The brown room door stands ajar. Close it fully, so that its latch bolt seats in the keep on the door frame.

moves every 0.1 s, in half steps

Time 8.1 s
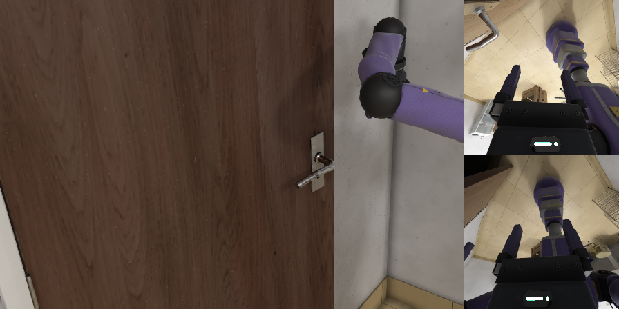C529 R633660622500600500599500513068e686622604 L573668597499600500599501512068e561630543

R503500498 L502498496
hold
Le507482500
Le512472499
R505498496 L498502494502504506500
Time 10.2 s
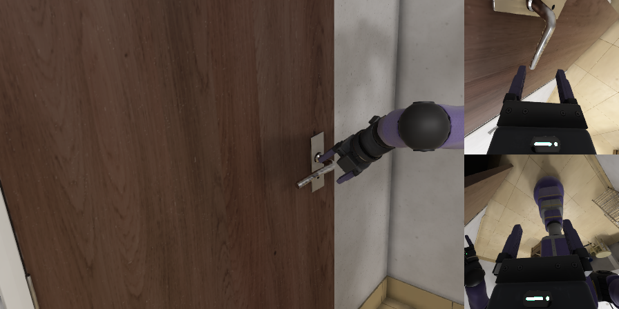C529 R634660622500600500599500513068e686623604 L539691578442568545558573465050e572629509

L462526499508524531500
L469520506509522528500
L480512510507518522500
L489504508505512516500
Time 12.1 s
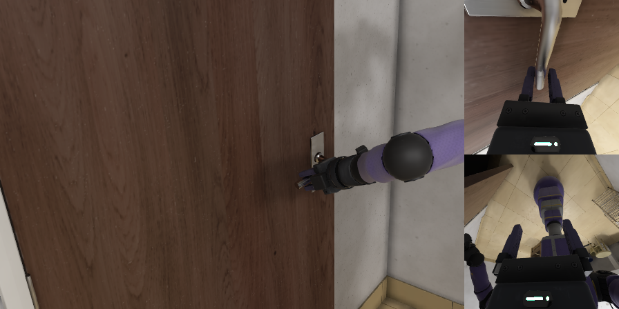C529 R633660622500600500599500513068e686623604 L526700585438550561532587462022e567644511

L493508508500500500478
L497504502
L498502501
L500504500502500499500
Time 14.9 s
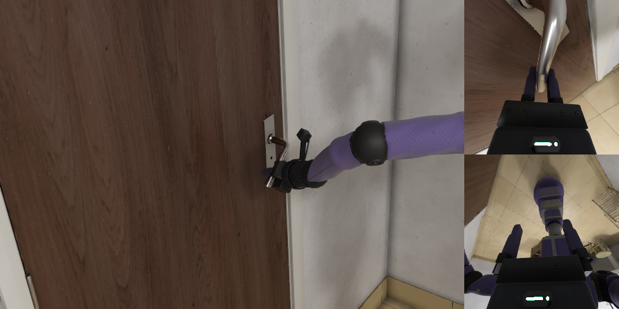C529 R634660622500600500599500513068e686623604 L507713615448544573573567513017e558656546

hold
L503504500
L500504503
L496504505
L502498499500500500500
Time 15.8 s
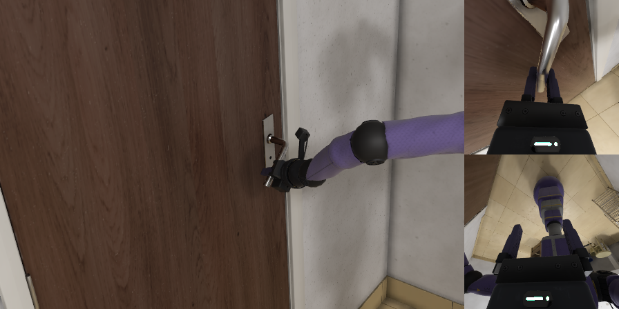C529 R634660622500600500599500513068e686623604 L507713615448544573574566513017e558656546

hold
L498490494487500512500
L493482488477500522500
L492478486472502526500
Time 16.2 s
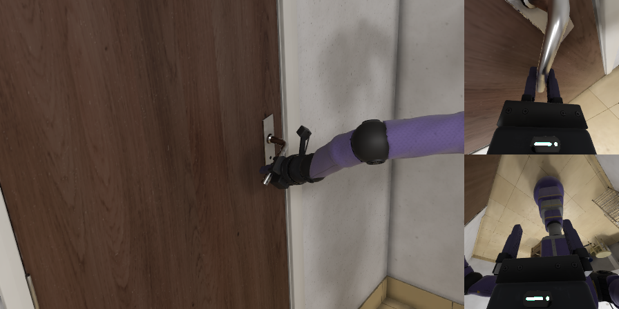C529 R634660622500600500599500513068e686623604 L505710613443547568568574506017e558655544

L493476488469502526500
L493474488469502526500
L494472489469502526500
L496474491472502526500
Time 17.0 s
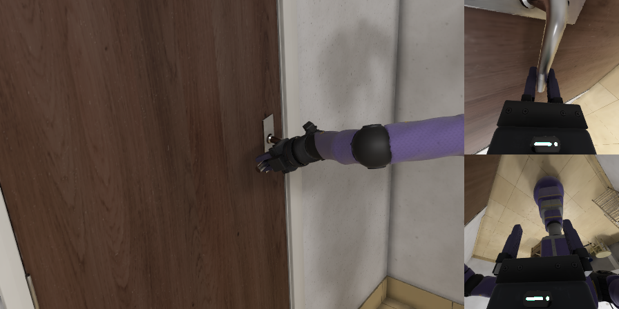C529 R634660622500600500599500513068e686623604 L503702610430551550545586477017e558654540

L502490496490502510500
L505492494493502508500
L507492492495502506500
L511494492495502506500
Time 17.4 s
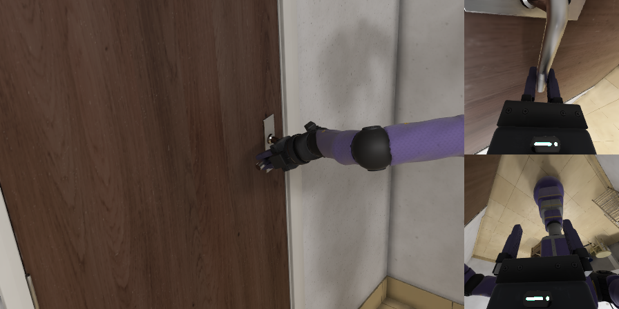C529 R633660622500600500599500513068e686623604 L503700610428550548542587472017e558655538

L511496492
hold
L511496492497502502500
hold
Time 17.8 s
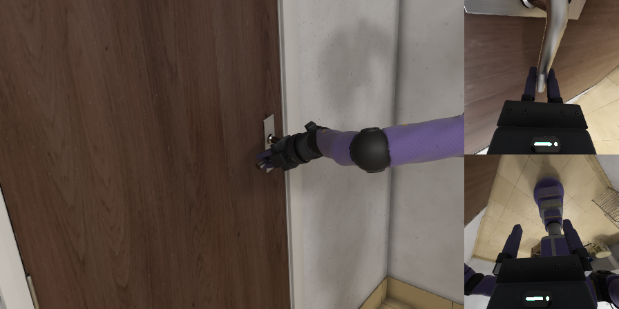C529 R633660622500600500599500513068e687622604 L503700610427550547541587472017e558655538

L511498492
L511498492500502503523
L508498494
L506498495498502501533
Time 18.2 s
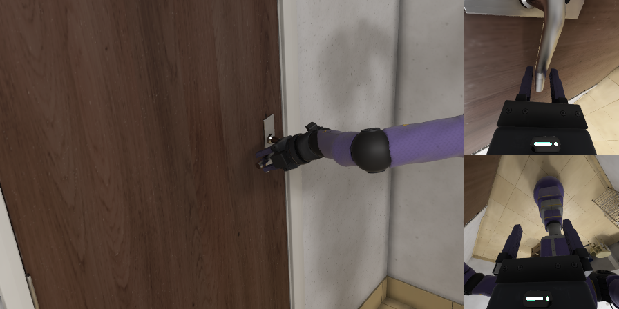C529 R634660622500600500599500513068e687622604 L503700609427549547540587472028e558655537

L505496496
L505496496498500501518
L513492490
L524484482500500500508e500504477
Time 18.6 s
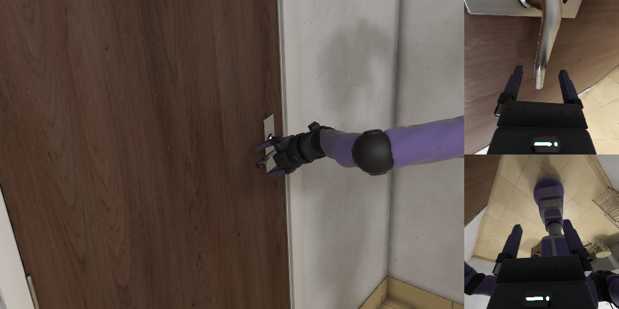C529 R633660622500600500599500513068e686622604 L505699608427549547540587471067e558656536

L540472473e504506462
L554464465e509506451
L560458460e513510448
L562456459e517516450
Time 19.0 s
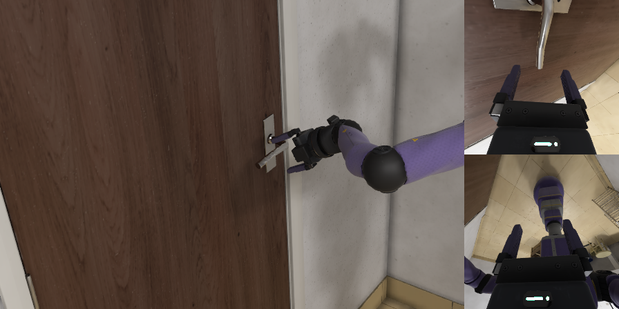C529 R634659622500600500599500513068e686622604 L517691600427549547540587471068e561658525

L552464466e514510462
L541474475e511508474
L522486486e504502489
L509494496
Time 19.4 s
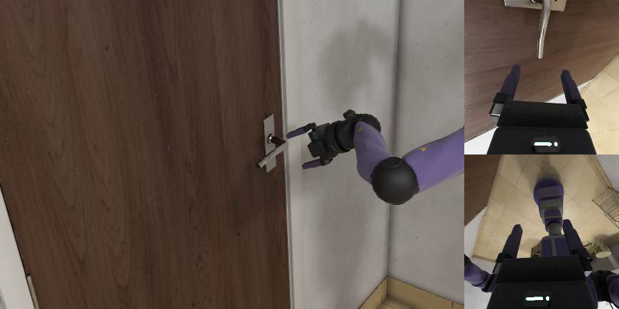C529 R634660622500600500599500513068e686623604 L523687596427549547540587471068e563660518

hold
hold
hold
hold
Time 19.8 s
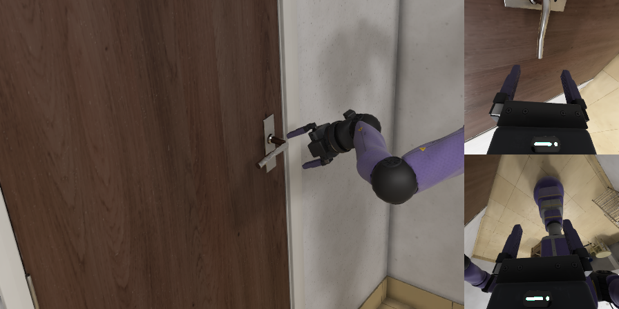C529 R633660622500600500599500513068e686623604 L524687596427549547540587471068e563660518

hold
hold
hold
hold
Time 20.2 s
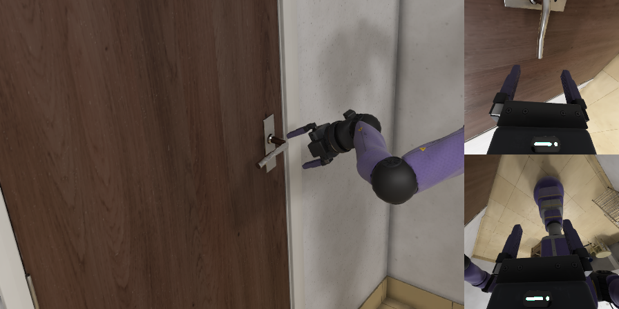C529 R633660622500600500599500513068e686623604 L524687596427549547540587471068e563660518

done
